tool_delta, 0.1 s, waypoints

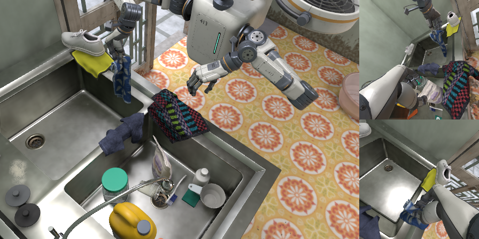R -157 821 888, 18 92 -34, -80 34 50, 2, tips 15 33 125, 21 50 126, 5 50 126, -12 47 122, -28 49 109. L 166 758 704, -9 99 -11, 100 9 3, 36, tips 15 -21 124, 21 -72 125, 4 -72 125, -13 -73 122, -27 -74 109. Camera 1232, 10 80 59, 99 -12 0

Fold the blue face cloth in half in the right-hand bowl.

R529475482506505499498t504537483i497480490m501489494r500500500l500500500 L500499500501500501499t500501500i500500500m500501500r500500500l500500500
